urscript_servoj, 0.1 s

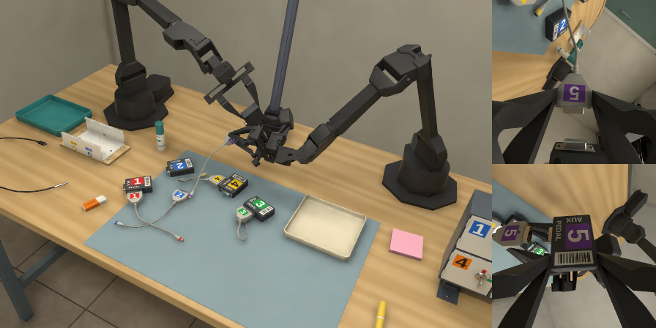R joints 68 -2 108 -159 -32 -163, 201 -14 206, 8 71 -70, -62 58 52, 49. L joints 56 24 115 124 56 156, 230 -40 129, -18 -98 -12, 51 -19 84, 39. Camera 1156 304 828, -74 -25 -62, -35 94 4
servoj([1.1884, -0.0414, 1.8784, -2.7711, -0.5657, -2.8369]) # right
rq_move(66) # right
servoj([0.9855, 0.4125, 2.0047, 2.1582, 0.9747, 2.7295]) # left
rq_move(105) # left

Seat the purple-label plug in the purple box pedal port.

rq_move(104) # right
servoj([0.9939, 0.3711, 2.0374, 2.1686, 0.9910, 2.7349]) # left
rq_move(143) # left
